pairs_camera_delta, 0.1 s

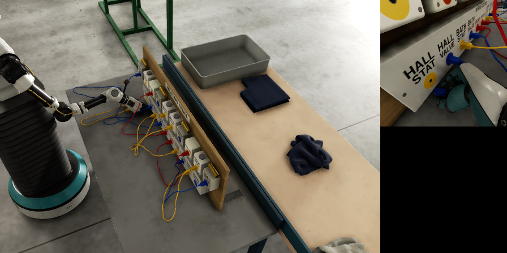R -274 -125 2166, 51 12 85, 68 55 -49, 15, tips 15 26 125, 15 68 125, 7 44 75, -10 41 66, -21 39 59. Base. Camera 1506, 4 -69 -72

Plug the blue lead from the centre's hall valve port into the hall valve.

position x=+0 y=+0 z=+0 rotation rx=-0.1 ry=+0.0 rz=+0.0 grip=-6 thumb thumb_x=+0 thumb_y=+7 thumb_z=+0 index index_x=+0 index_y=-6 index_z=+0 middle middle_x=+0 middle_y=+0 middle_z=+0 ring ring_x=+0 ring_y=+0 ring_z=+0 little little_x=+0 little_y=+0 little_z=+0 | base forward=+0 left=+0 turn_left=+0.0
